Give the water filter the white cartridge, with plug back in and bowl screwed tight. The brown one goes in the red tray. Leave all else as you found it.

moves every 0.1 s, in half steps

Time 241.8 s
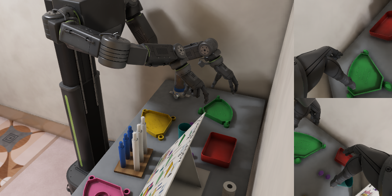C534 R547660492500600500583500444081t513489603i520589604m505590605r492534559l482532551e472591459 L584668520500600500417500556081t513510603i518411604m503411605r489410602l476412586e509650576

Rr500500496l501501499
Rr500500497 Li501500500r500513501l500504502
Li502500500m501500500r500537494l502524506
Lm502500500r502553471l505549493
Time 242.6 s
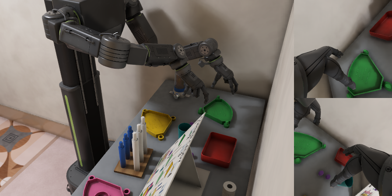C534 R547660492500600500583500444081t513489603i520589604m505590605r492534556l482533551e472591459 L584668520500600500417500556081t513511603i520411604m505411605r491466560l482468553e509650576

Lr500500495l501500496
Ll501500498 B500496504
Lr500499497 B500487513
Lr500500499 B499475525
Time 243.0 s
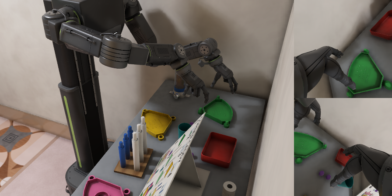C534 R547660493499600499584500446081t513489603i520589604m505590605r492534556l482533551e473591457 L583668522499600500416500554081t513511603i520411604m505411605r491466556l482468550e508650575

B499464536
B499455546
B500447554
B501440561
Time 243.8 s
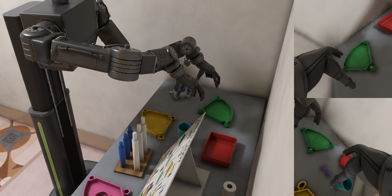C534 R541660493500600500598500478081t513489603i520589604m505590605r492534556l482533551e483591437 L565668532500600500403500523081t513511603i520411604m505411605r491466556l482468550e478650559

B501435566
B501440561
B500447555
B500455547
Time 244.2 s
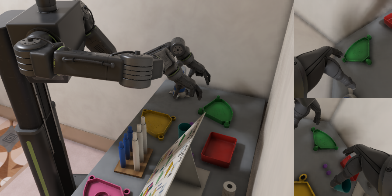C534 R539660493500600500600500495081t513489603i520589604m505590605r492534556l482533551e491591427 L555668535500600500400500505081t513511603i520411604m505411605r491466556l482468550e464650546

B499464537
B499474526
B499486514
hold
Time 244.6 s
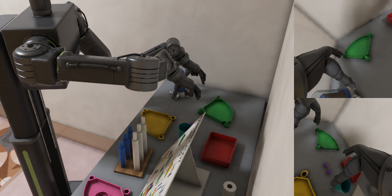C534 R537660492500600500600500502081t513489603i520589604m505590605r492534556l482533551e495591423 L551668536500600500400500499081t513511603i520411604m505411605r491466556l482468550e458650540

hold
hold
hold
hold
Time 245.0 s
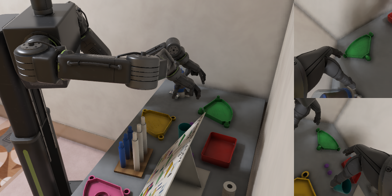C534 R537660493500600499600500502081t513489603i520589604m505590605r492534556l482533551e495591423 L551668537500600500400500499081t513511603i520411604m505411605r491466556l482468550e458650540

hold
hold
hold
hold
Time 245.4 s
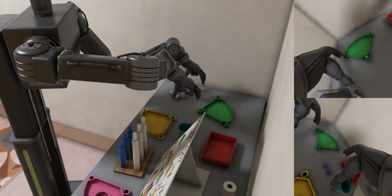C534 R537660493500600500600500502081t513489603i520589604m505590605r492534556l482533551e495591423 L551668537500600500400500499081t513511603i520411604m505411605r491466556l482468550e458650540

R496500501501502501500
R489500505510504507500e500498497
R477502511521510516500e500496494
R464504521533520526500e499492487
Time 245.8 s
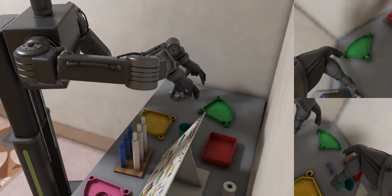C534 R535660495495600506600505498081t513489603i520589604m505590605r492534556l482533551e495591422 L551668537500600500400500499081t513511603i520411604m505411605r491466556l482468550e458651540

R451502530546530536500e499490487
R437496541558542549500e499486484
R427484548570554561500e498484477
R423468555578568575500e498478474
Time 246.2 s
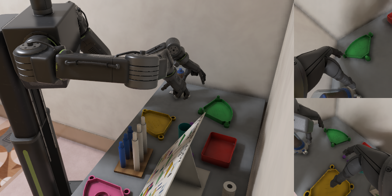C534 R524659503474587543591537481081t513489603i520589604m505590605r492534556l482533551e495589420 L551668537500600500400500499081t513511603i520411604m505411605r491466556l482468550e458650540

R424446559585582588500e498474469
R432426562587596602500e495474466 Le504502499
R448404558588610618500e492472463 Le503500497
R469386552590622630500e489472460 Le503498497
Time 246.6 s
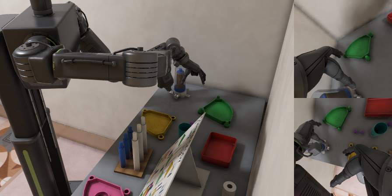C534 R514646515476535591538589475081t513489603i520589604m505590605r492534556l482533551e494584414 L551668537500600500400500499081t513511603i520411604m505411605r491466556l482468550e458650540

R498374535588632643500e488474456
R527374516585638654500e487474457
R553384491586640664500e484476454
R573402463586642670500e482478456
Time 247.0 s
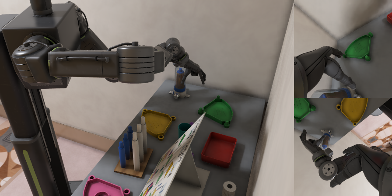C534 R521624517545496589451583528081t513489603i520589604m505590605r492534556l482533551e492577408 L551668537500600500400500499081t513511603i520411604m505411605r491466556l482468550e458650539

R586428437585644671500e480478450
R585454412586644670500e478478452
R576484394585644663500e478480454
R560508378583644653500e478480460
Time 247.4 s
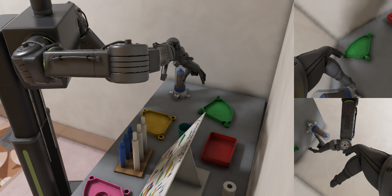C534 R536618502587536534464499593081t513489603i520589604m505590605r492534556l482533551e489573400 L551668537500600500400500499081t513511603i520411604m505411605r491466556l482468550e458650539

R539528371578642641500e478480463
R517542367571640626500e478480466
R492548371563636611500e479482470
R474550378552628597500e481482474
